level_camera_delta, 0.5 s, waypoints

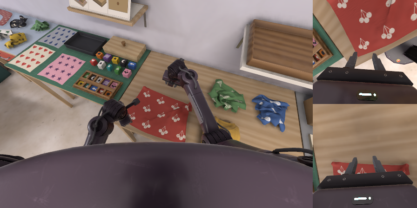R 93 616 469, 0 95 31, 93 12 -35, 47. L -161 615 248, 0 97 26, 47 23 -85, 46. Base. Head 0 62. Camera 1512, 0 88 47, 100 0 0

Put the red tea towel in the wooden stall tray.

R435545463500511487500 L559546463493439472500 B500500500
